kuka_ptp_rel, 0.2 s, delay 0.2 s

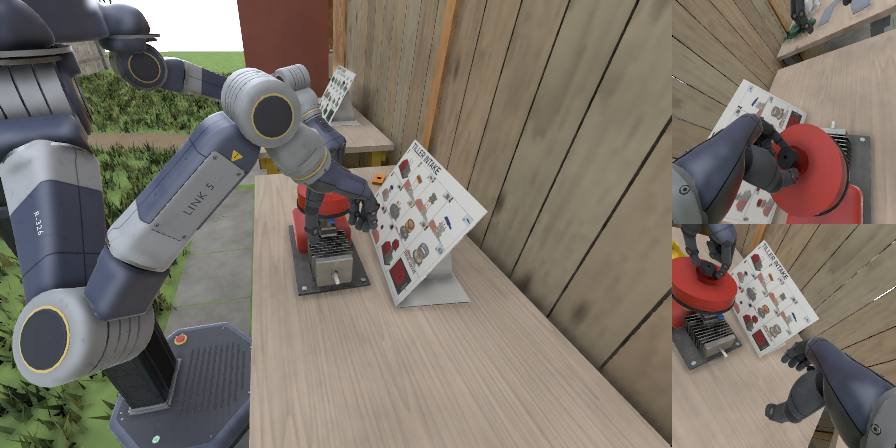R joints 66 54 -52 108 63 -94 -6, 467 -291 323, 0 0 -100, 90 43 0, 68, tips 15 5 124, 21 88 125, 4 88 125, -13 89 121, -28 91 109. L joints 30 70 -77 95 64 -67 12, 505 9 279, 0 0 -100, -65 76 0, 20, tips 15 -21 125, 15 -70 126, 6 -44 74, -10 -40 66, -22 -39 60. Torso joints 632. Base. Camera 380 -688 606, 18 81 -56, 98 -21 1

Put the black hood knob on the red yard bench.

R: PTP_REL {A1 -0.03, A2 -0.07, A3 -0.06, A4 0.11, A5 -0.08, A6 0.01, A7 0.10}
L: GRIP(3.1)
L: SET_thumb({thumb_x 0.7, thumb_y -2.4, thumb_z -0.6})
L: SET_index({index_x 0.2, index_y 1.2, index_z -0.6})
L: SET_middle({middle_x 0.1, middle_y -0.1, middle_z -2.5})
L: SET_ring({ring_x 0.1, ring_y 0.1, ring_z -2.3})
L: SET_little({little_x 0.6, little_y -0.1, little_z -2.5})
